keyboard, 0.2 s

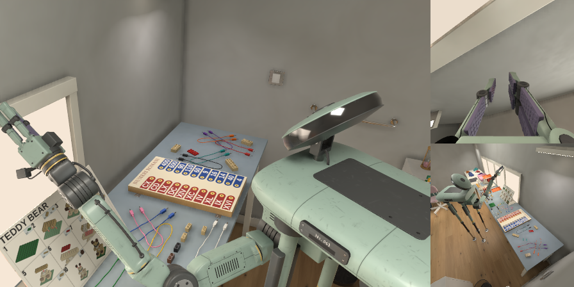R -465 365 770, -73 -58 36, -10 -43 -90, 26. Base. Camera 1749, 3 47 88, 100 -7 0

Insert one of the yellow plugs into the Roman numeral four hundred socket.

> a1 r2 i5 q3 j6
